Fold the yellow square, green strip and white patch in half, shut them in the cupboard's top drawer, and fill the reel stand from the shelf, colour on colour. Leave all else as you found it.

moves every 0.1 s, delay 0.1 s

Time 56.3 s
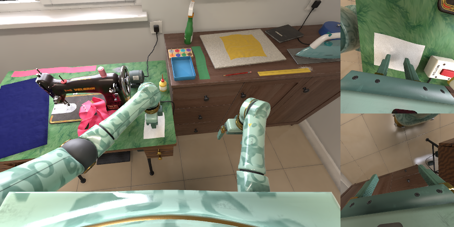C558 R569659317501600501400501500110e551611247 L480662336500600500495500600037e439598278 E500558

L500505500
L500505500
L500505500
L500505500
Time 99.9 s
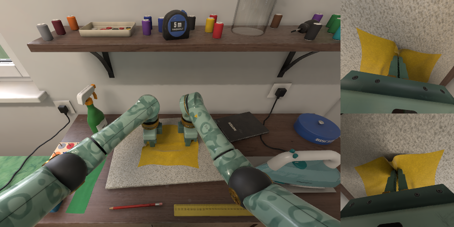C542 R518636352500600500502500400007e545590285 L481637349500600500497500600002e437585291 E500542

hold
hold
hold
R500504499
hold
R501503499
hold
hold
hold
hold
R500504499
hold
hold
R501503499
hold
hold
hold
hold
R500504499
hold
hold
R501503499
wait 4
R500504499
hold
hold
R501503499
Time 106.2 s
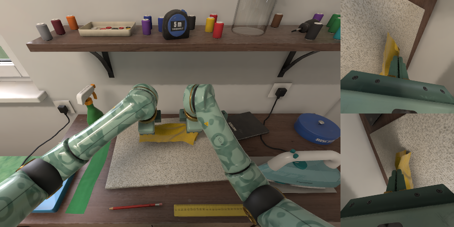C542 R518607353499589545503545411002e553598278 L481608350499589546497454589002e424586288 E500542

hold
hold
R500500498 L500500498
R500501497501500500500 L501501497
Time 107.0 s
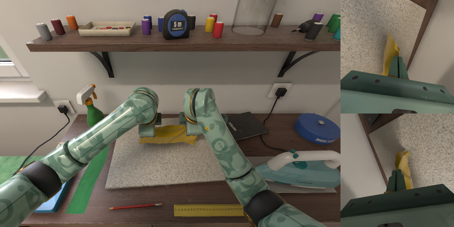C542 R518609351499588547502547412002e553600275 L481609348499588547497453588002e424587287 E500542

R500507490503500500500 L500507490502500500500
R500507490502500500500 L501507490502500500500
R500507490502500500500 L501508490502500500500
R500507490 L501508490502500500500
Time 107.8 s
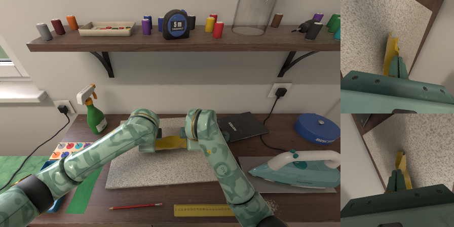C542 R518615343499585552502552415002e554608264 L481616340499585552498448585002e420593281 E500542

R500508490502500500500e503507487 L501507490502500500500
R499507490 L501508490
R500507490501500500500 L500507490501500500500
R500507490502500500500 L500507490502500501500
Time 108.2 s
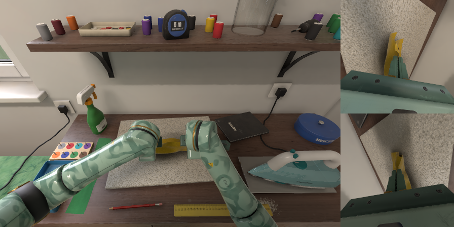C542 R518618338499584554502554416002e555611259 L481619335499584554497446584002e419595278 E500542

R500508490502500500500 L500508490
R500507490502500500500 L500508490502500500500
R501507490502500500500 L500508490502500500500
R500507490502500500500 L501507490502500500500
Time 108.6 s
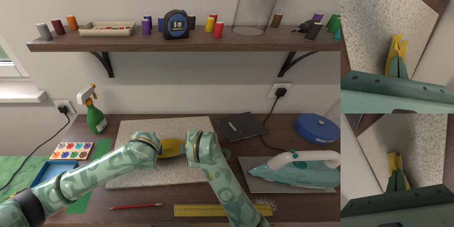C542 R518622334499582557502557418002e556614253 L481623331498583556498444583002e417598275 E500542

R500508490502500500500 L501507491502500500500
R500508491502500500500 L500508491502500500500
R501508491502500501500 L500508490502500500500
R501507490502500500500 L500507490503501500500
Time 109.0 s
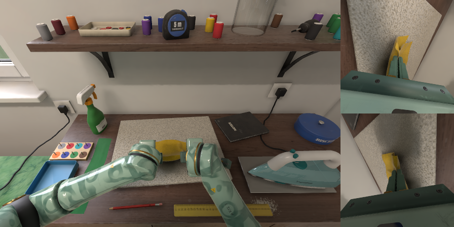C542 R518625330498581559502559419002e556616246 L481626327498581559498441581002e416600272 E500542

R500507490503500500500 L501508490
R500507490 L501508490502500500500
R500508490502500500500 L500507490502500500500
R500507490502500500500 L500507490502500500500
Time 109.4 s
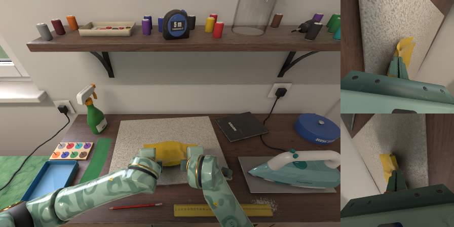C542 R518629326498579561502562421002e557617239 L482630323498579561498439579002e415601269 E500542

R500506491502500500500 L500506491502500500500
R500505492502500500500e506501490 L500505492
R500504494 L500504495501500500500
R501502497 L501503496
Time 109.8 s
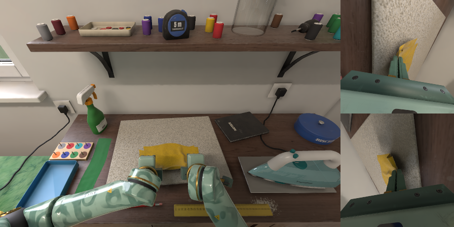C542 R518632322498577564502564423002e559618233 L482632319498577564498436577002e413603266 E500542

R500501498
R500500499
L500499500
hold
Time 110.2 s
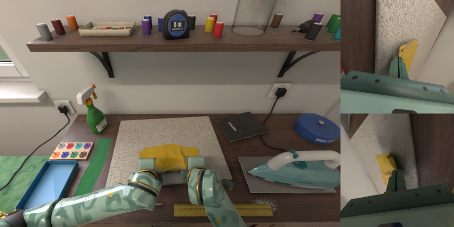C542 R519632321498577564502564423002e560618232 L482633318498577564498436577002e413603266 E500542

R500500500500500500511 L500499500500500500511
hold
hold
hold
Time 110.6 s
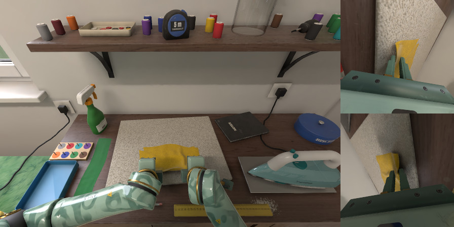C542 R519632321498577564502564423013e560618232 L482633318498577564498436577013e413603266 E500542

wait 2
R500499499
R500499497 L500499497
R500498494 L500498494
R500498492 L500498492
R500497491 L500498491
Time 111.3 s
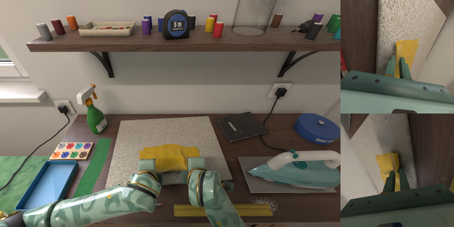C542 R519632320498577564502564423013e560618231 L482633317499577564498436577013e413604265 E500542

R500497490 L500498489
R501497489 L501497489
L501498493
R500499498
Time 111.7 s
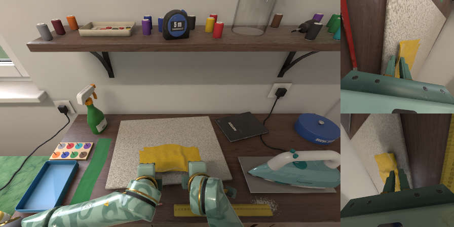C542 R519631316498577564502564423013e560618228 L482632313498577564498436577013e413605262 E500542

hold
hold
R500498499 L499496499499500500503
R501496499499500500504 L499491497497500500510
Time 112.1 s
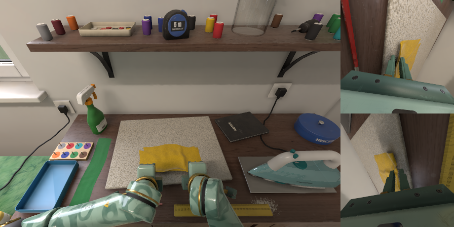C542 R519631315498577564502564423013e560618228 L482632312498577564498436577014e414605262 E500542

R501494498498500500500 L498485496494500500500
R501491497497500500507 L496480495491500500507e509504499
R501489496496500500500 L491479496490500500500
R501488496496500500504 L486482498489501500500
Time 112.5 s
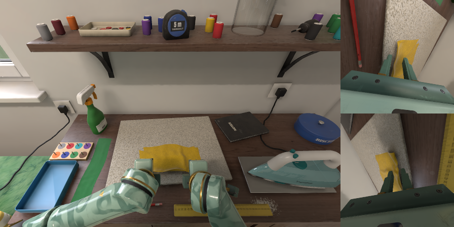C542 R519628314498579561502561421021e560618229 L480625311499583556498444583030e416607261 E500542

R502488496496500500500 L480488501489501500500
R504489496495500499504 L475492503490500500503
R505490497495500499500 L471496505491500500500e481491504
R505490497496500500500 L469499507491500500500e467480511
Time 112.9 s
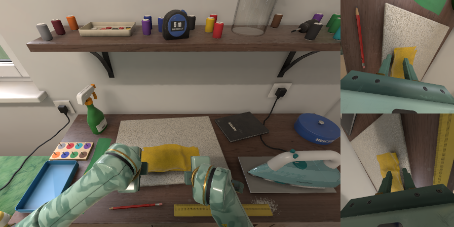C542 R520623313498583556502556417029e558618234 L471620311500591542499458591033e416607261 E500542

R506490497496500500500 L468501507491500500500e461473514
R506490496495500500503 L467500507491500500500e465475509
R507491496495500499500 L467500507491501500500
R508491497495500499500 L468500507491501500503
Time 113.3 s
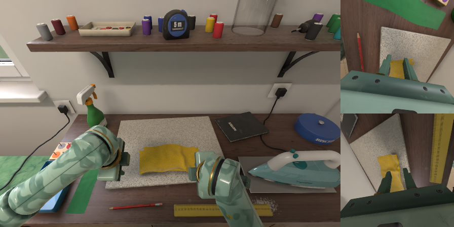C542 R523619311498586550502551414032e560617239 L457620315500596530500470596033e401598265 E500542

R509492497495500500500 L468501507491501500500
R508491498496500500500e524491525 L469503507491501500500
R505490499497499501500e547479543 L470506507492500501500
R510492497495500500503e563465552 L471509507493500501500
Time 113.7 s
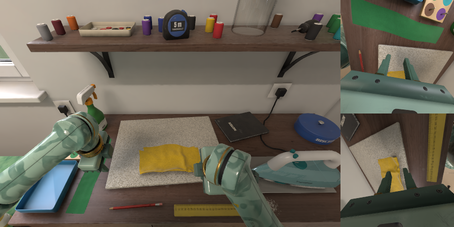C542 R526615310498589545503546411032e567615249 L443622318500599516502484599036e393592264 E500542

R517495495493501499500e551465540 L472512508493501500500
R515494495493501499500e531475523 L472514507493501500500
R511493496495501500500e519482515 L474514506494501500500
R509493497496500500500e515485511 L477513506495501501500
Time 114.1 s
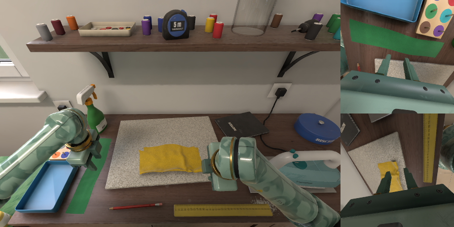C542 R531612309499592538503538408035e587602265 L431627321500600505503495600036e390591262 E500542

R507496498496500500500e510490507 L484510504496501501500
R504497498e506494504 L491505503
R502498499 L496502501
hold
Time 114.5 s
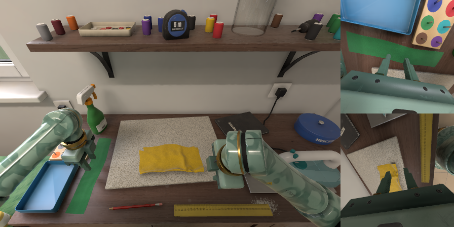C542 R533610307499594535503535406035e592597268 L425631323500600500504500600036e390591261 E500542

R500500500
hold
hold
L500501499
L500502499
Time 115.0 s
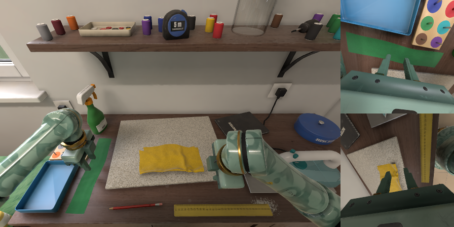C542 R533610308499594535503535406035e592597268 L425631323500600501504499600036e390591261 E500542

L500503499
L500504499499499500500
L500505499e505505498
L500505499e505506497
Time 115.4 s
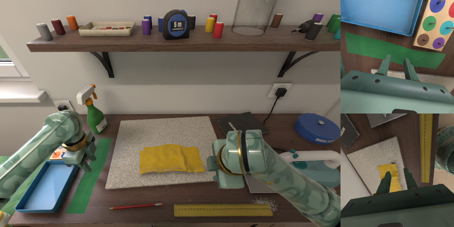C542 R533610308499594535503535406035e592597268 L425633323500600500503500600036e390592261 E500542

L501505499e503504498
L501506499500499500500
L500505499
L500505499
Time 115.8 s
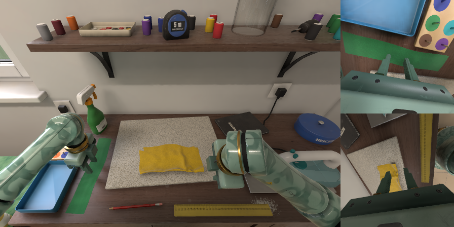C542 R533610308499594535503535406035e592597268 L425636322500600500502501600036e392594260 E500542

L500505500
L500505500
L500505499
L500506499
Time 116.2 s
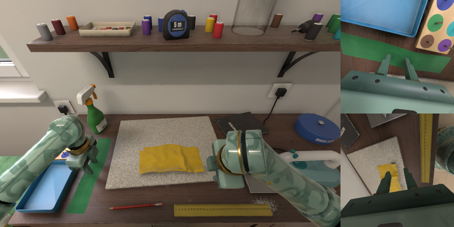C542 R533610308499594535503535406035e592597268 L425638322500600500502500600036e393595259 E500542

L500506500
L500505500
L500505500
L500504499
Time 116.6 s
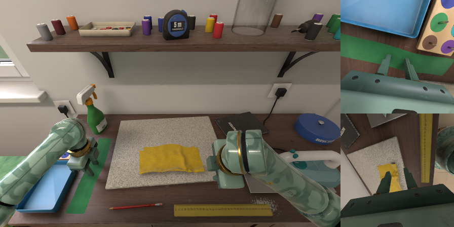C542 R533610308499594535503535406035e592597268 L425640323500600500502500600036e393596259 E500542

L500499499
hold
L500500500
hold
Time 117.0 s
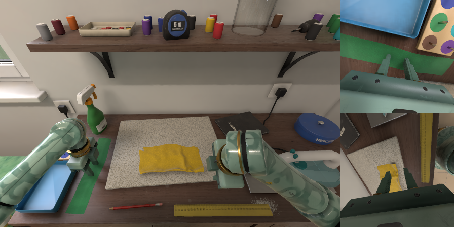C542 R533610308499594535503535406035e592597268 L425640322500600500502500600036e393596258 E500542

hold
hold
hold
L500501500
L500502500
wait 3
L500502499500500500495
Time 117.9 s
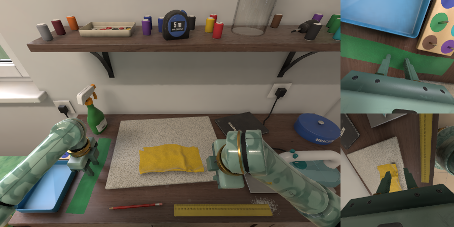C542 R533610308499594535503535406035e592597268 L425640323500600500502500600036e393596259 E500542

hold
hold
hold
L500503500500500500494
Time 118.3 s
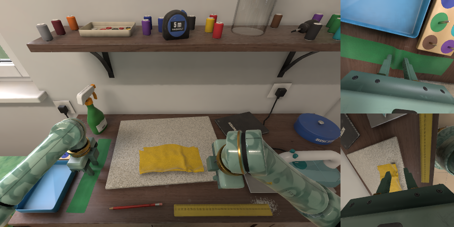C542 R533610308499594535503535406035e592597268 L425640323500600500502500600031e393596258 E500542

hold
L500502499
hold
L500502500500500500495
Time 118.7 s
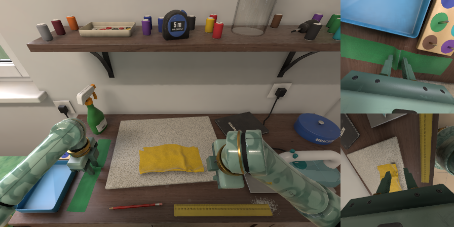C542 R533610308499594535503535406035e592597268 L425640323500600500502500600025e393596258 E500542

hold
hold
hold
L500503499500500500495
hold
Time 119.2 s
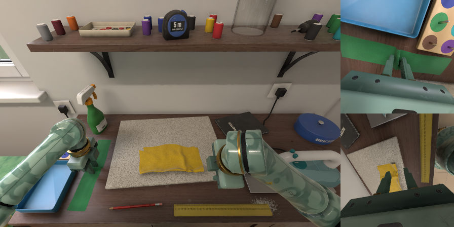C542 R533610308499594535503535406035e592597268 L425640323500600500503500600020e393596259 E500542

L500502499
hold
L500502500500500500495
hold
hold
